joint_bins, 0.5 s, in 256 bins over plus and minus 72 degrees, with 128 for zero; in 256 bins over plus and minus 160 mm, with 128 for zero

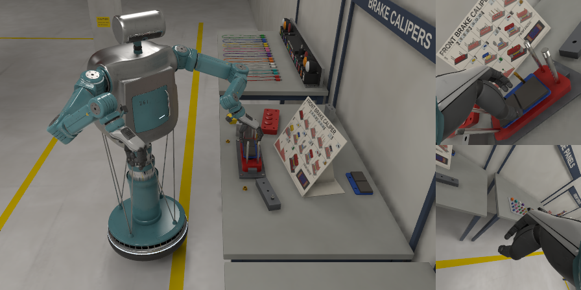R joints 78 53 -35 84 66 -90 6, 584 -393 316, 0 0 -100, 98 18 0, 9, tips 15 30 124, 15 64 126, 6 43 74. L joints 75 46 -80 109 39 -98 103, 524 264 104, -1 -2 -100, -73 -69 2, 53, tips 15 -12 125, 24 -79 125, 7 -80 126. Torso joints 298. Base. Camera 1532 -984 1074, -59 61 -53, 71 70 1

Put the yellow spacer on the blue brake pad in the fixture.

128 128 128 128 128 128 128 24 128 128 128 128 128 128 128 128 128 145 143 139 141 148 129 99 244 128 141 128 128 113 128 127 113 128 129 128 128 128
